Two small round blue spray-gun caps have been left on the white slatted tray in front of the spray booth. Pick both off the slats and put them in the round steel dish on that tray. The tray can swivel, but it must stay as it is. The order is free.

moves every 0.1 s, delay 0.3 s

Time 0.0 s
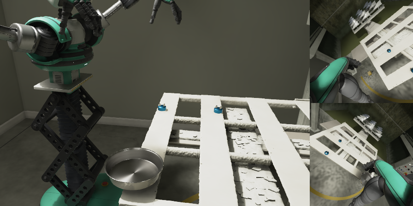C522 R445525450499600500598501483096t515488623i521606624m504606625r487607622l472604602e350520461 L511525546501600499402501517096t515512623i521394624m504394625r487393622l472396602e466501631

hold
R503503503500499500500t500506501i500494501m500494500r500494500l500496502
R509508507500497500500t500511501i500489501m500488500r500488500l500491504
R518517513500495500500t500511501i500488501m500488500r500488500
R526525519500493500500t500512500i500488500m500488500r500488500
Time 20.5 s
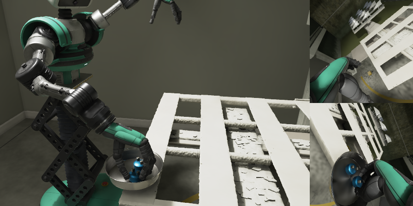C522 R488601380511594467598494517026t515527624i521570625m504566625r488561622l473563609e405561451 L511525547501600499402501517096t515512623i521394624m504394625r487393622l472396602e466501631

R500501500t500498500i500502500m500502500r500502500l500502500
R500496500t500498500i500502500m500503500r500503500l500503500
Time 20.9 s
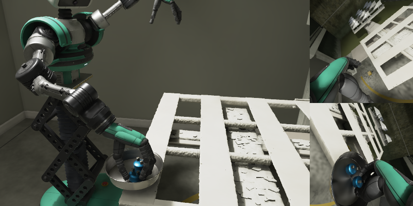C522 R488601380511594467598495517029t514525624i521571626m504567626r488562622l473564609e405561451 L511525547501600499402501517096t515512623i521394624m504394625r487393622l472396602e466501631

R499462501t500487500i500512500m500514500r500518500l499519500
R497455505t500484500i500515500m500516500r500516500l499520500
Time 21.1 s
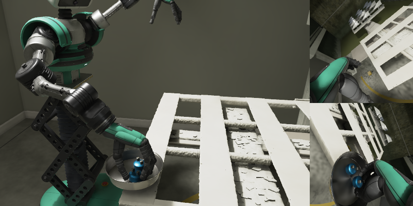C522 R488600380511594468598495517031t514524624i521572626m504569626r488563622l473566609e405561451 L512525546501600499402501517096t515512623i521394624m504394625r487393622l472396602e466501631

R491452511i500509500m500511499r500514500l500513500e481485493
R486457515t500494500r500509499e469486493
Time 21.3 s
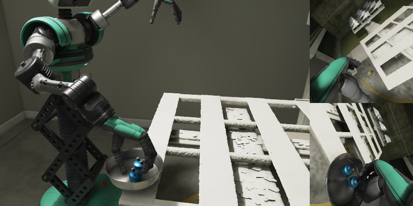C522 R488595380511594468598495517040t515520625i521577626m504574626r488569622l472573609e405559451 L512525546501600499402501517096t515512623i521394624m504394625r487393622l472396602e466501631

R483467518
R485478518
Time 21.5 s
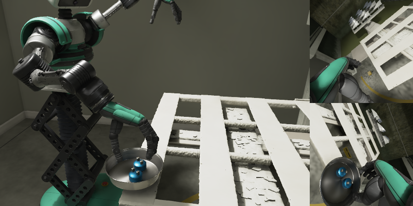C522 R487585381511594467598495517060t515510625i521586626m504584626r488581622l471587609e405557450 L512525546501600499402501517096t515512623i521394624m504394625r487393622l472396602e466501631

R489484514
R494491509
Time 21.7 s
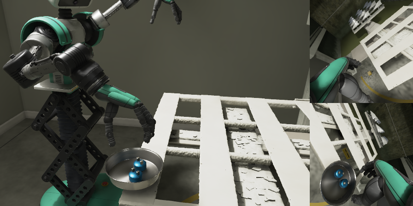C522 R484577385511594467598495517066t515506625i521588626m504587625r488587622l472590609e399554448 L512525546501600499402501517096t515512623i521394624m504394625r487393622l472396602e466501631

R498496504
hold
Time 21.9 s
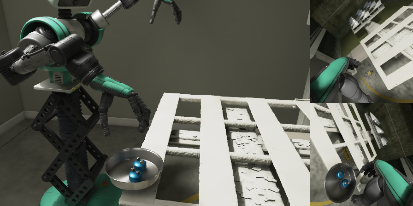C522 R481572389511594467598495518066t515506625i521588626m504588625r488588621l472590609e390550447 L511525546501600499402501517096t515512623i521394624m504394625r487393622l472396602e466501631

R500500500
hold
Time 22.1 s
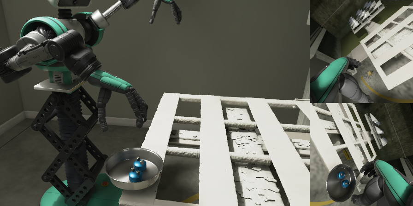C522 R480571390511594467598495518066t515506625i521588626m504588625r488588621l472590609e389549447 L511525547501600499402501517096t515512623i521394624m504394625r487393622l472396602e466501631

hold
hold
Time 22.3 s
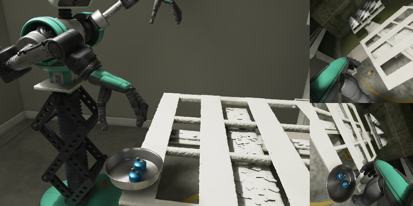C522 R481571390511594468598495518066t515506625i521588626m504588625r488588621l472590609e389549447 L512525546501600499402501517096t515512623i521394624m504394625r487393622l472396602e466501631

hold
hold
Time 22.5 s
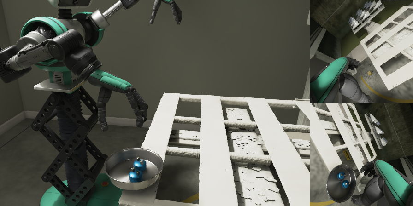C522 R481572390511594468598495518066t515506625i521588626m504588625r488588621l472590609e389549447 L512525546501600499402501517096t515512623i521394624m504394625r487393622l472396602e466501631

hold
hold
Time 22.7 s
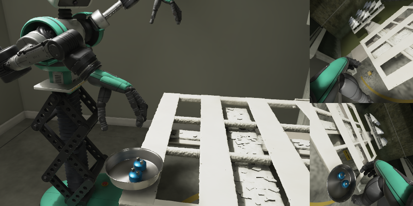C522 R480571390511594468598495518066t515506625i521588626m504588625r488588621l472590609e389549447 L511525546501600499402501517096t515512623i521394624m504394625r487393622l472396602e466501631

hold
hold
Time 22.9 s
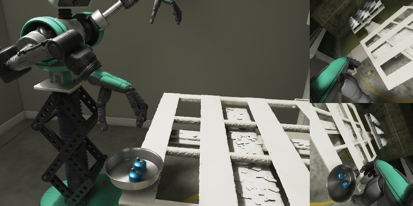C522 R480572390511594468598495518066t515506625i521588626m504588625r488588621l472590609e389549447 L512525546501600499402501517096t515512623i521394624m504394625r487393622l472396602e466501631

hold
hold
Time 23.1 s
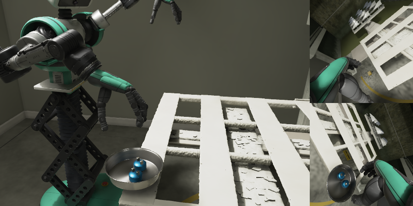C522 R480572390511594468598495518066t515506625i521588626m504588625r488588621l472590609e389549447 L512525546501600499402501517096t515512623i521394624m504394625r487393622l472396602e466501631

hold
hold
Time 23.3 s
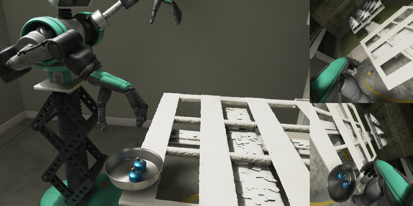C522 R480572390511594468598495518066t515506625i521588626m504588625r488588621l472590609e389549447 L511525546501600499402501517096t515512623i521394624m504394625r487393622l472396602e466501631

hold
hold
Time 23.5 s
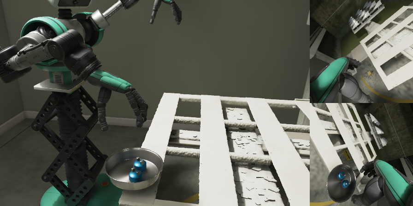C522 R480572390511594468598495518066t515506625i521588626m504588625r488588621l472590609e389549447 L512525546501600499402501517096t515512623i521394624m504394625r487393622l472396602e466501631

done
